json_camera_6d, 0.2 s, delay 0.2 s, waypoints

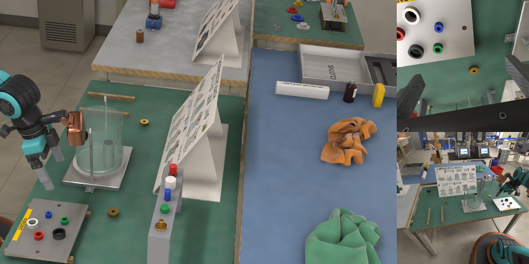R -365 98 1519, 26 81 53, 1 -55 84, 110. Camera 1841, 7 -84 -54
{"arm": {"position": [-0.365, 0.098, 1.519], "rotation": [-0.966, 0.210, 0.153, 0.014, -0.549, 0.836], "gripper": 0.110}}

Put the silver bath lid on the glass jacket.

{"arm": {"position": [-0.383, 0.183, 1.490], "rotation": [-0.965, 0.176, 0.194, 0.073, -0.530, 0.845], "gripper": 0.110}}
